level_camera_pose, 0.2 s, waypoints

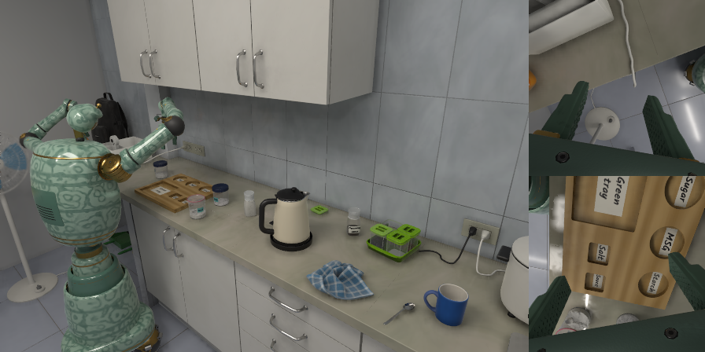R -536 533 1838, -8 100 -5, 32 7 94, 100. L -1116 545 2103, 14 96 22, 21 19 -96, 56. Base. Camera 818, -1 37 93, 100 3 0
R366633709492600495532507594100 L221636776514596522521519404056 B500500500

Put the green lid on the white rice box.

R366633709492600496532507594100 L221636776514596523521519404056 B487458468
